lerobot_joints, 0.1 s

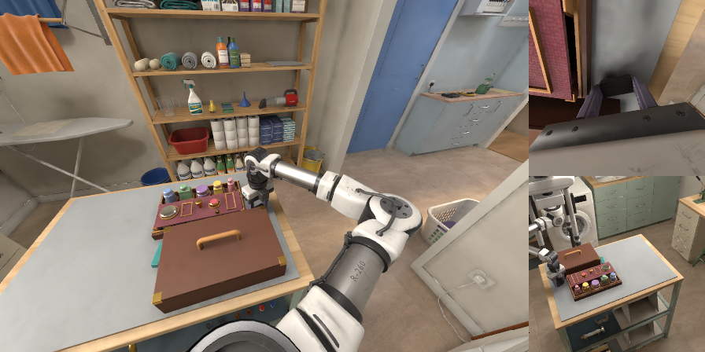R joints 68 94 -91 108 -86 87 16, 708 -119 40, 1 1 -100, 39 -92 0, 53. Torso joints 616. Base. Camera 253 -22 569, 75 -20 -62, -26 -97 0
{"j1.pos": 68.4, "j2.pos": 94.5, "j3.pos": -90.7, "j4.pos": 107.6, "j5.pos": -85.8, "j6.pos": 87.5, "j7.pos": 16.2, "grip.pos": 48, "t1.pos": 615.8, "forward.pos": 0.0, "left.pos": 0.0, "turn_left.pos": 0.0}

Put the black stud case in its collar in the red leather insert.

{"j1.pos": 67.5, "j2.pos": 97.2, "j3.pos": -86.9, "j4.pos": 107.0, "j5.pos": -82.0, "j6.pos": 90.4, "j7.pos": 9.9, "grip.pos": 39, "t1.pos": 615.8, "forward.pos": 0.0, "left.pos": 0.2, "turn_left.pos": 0.0}
